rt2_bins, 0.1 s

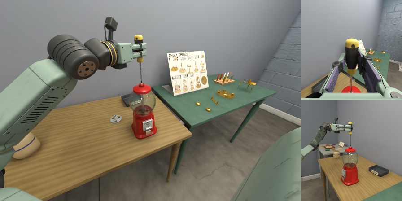R 633 -257 471, 47 -88 -3, -88 -47 1, 31. Base. Camera 230 -49 521, 70 -46 -55, -55 -83 0

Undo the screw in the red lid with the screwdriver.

0 128 128 128 129 128 143 216 128 128 128
